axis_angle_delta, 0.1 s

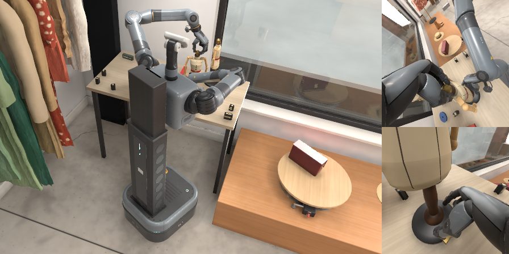R 453 156 30, 19 52 -83, 91 -42 -6, 42, tips 19 6 124, 27 84 125, 6 44 74, -13 41 66. L 461 180 353, -10 18 -98, -49 84 21, 20, tips 17 -26 123, 25 -61 125, 6 -63 124, -13 -40 64. Base. Camera -967 -1008 1428, 56 47 -68, 69 -72 8

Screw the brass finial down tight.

right position: 0.0 0.0 -0.8; rotation: -0.58 0.81 0.01 0.8; gripper: 4.2; thumb: -0.2 0.0 0.0; index: 0.0 0.1 0.0; middle: 0.0 0.0 -0.1; ring: 0.0 0.0 -0.1
left position: 0.1 0.2 0.0; rotation: 0.00 0.00 -1.00 18.4; gripper: 0.5; thumb: 0.1 -1.0 -0.2; index: -0.1 0.7 -0.2; middle: 0.0 0.5 -0.2; ring: 0.0 0.0 -0.3
base: 0.0 0.0 0.0
